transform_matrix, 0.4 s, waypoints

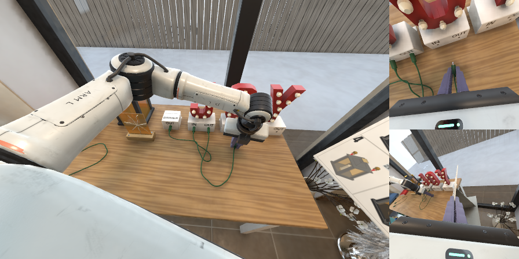R 462 -522 301, 54 68 -50, 47 -73 -49, 3. L 504 -15 37, 26 4 -96, 12 -99 0, 12. Base. Head 21 48. Camera 143 28 490, 62 25 -74, 37 -93 0
right matrix: 0.699 0.466 0.542 0.462 -0.037 -0.734 0.678 -0.522 0.714 -0.494 -0.496 0.301; gripper: 0.003
left matrix: 0.957 0.125 0.263 0.504 0.119 -0.992 0.037 -0.015 0.266 -0.004 -0.964 0.037; gripper: 0.012
base: 0.000 0.000 0.000
head: 0.375 0.839

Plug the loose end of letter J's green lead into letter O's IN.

right matrix: 0.701 0.465 0.541 0.462 -0.039 -0.732 0.680 -0.522 0.712 -0.498 -0.495 0.302; gripper: 0.000
left matrix: 0.925 0.290 0.245 0.542 0.280 -0.957 0.076 0.022 0.257 -0.002 -0.966 0.037; gripper: 0.000
